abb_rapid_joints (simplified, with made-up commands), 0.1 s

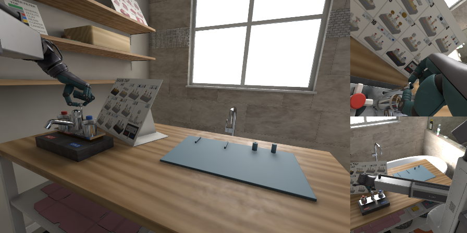R joints -54 91 226 -37 -90 72, 555 516 151, -8 -15 -99, 93 -37 -2, 0, tips 18 33 104, 19 62 104, 7 32 73, -8 29 66, -17 31 58. Torso joints 705. Base. Camera 201 -141 273, 83 52 -22, 54 -84 3
MoveAbsJ [-54.1,90.8,226.4,-36.7,-90.0,72.3], v10, fine, tool0;
g_MoveTo 0.0;
Set_thumb [17.6,33.3,104.4];
Set_index [18.7,61.8,104.4];
Set_middle [6.9,32.2,72.8];
Set_ring [-8.2,29.1,66.4];
Set_little [-17.5,31.0,58.4];
Set_torso [705.1];
Set_base [0.0,0.0,0.0];

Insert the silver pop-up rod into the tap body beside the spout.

g_MoveTo 7.5;
Set_thumb [17.6,26.3,105.4];
Set_index [17.7,67.8,105.4];
Set_middle [6.9,33.2,76.8];
Set_ring [-8.2,29.1,69.4];
Set_little [-17.5,31.0,61.3];
